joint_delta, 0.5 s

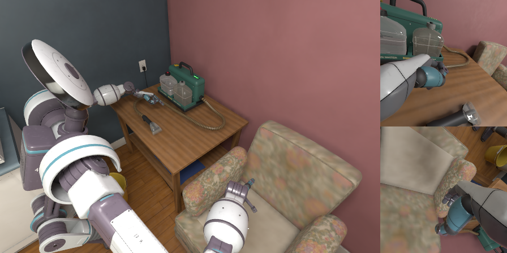R joints 60 83 -52 111 -101 34 37, 702 -467 851, 95 10 -31, -32 40 -86, 70, tips 21 13 153, 30 103 154, 6 104 154. L joints 32 58 -3 90 105 -54 2, 676 453 819, -4 -74 -68, -100 3 2, 0, tips 50 -101 107, 30 -137 151, 7 -50 80. Torso joints 420. Base. Camera 119 -726 1797, 45 57 -68, 79 -62 0

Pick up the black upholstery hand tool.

R501500500500499501501501t500500500i500500500m501500500 L414477589495547478457500t500500500i500500500m500501501 B500500500
